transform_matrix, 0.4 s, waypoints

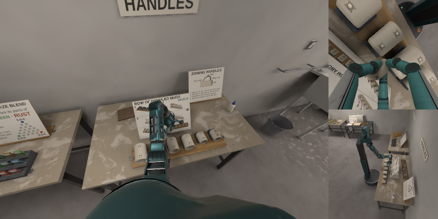R 465 -220 143, -24 6 -97, -19 98 11, 7, tips 0 -10 152, 12 7 152, -10 6 152. Base. Head -24 48. Camera 102 -32 829, 61 -27 -74, -41 -91 0
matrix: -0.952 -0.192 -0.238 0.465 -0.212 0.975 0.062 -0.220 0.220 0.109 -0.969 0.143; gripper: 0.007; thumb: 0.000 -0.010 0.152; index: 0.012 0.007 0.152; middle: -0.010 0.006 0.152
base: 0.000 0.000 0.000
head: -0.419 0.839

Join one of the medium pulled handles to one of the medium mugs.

matrix: -0.939 -0.303 -0.163 0.390 -0.312 0.950 0.029 -0.310 0.146 0.078 -0.986 0.149; gripper: 0.000; thumb: 0.001 -0.005 0.149; index: 0.000 -0.002 0.145; middle: -0.003 0.006 0.149
